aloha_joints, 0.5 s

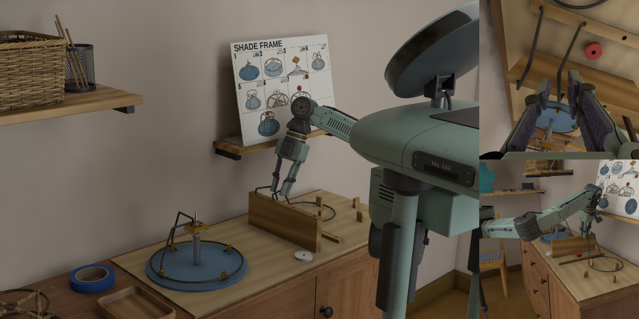R joints 58 96 -73 81 113 -99 -86, 768 -95 139, 0 35 -94, -91 -38 -14, 25. Torso joints 590. Camera -608 977 761, 79 -53 -29, -56 -83 1
[1.020, 1.676, -1.270, 1.407, 1.965, -1.727, -1.497, 0.21, 0.590]

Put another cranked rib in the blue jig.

[1.022, 1.663, -1.275, 1.423, 1.955, -1.717, -1.490, 0.00, 0.590]
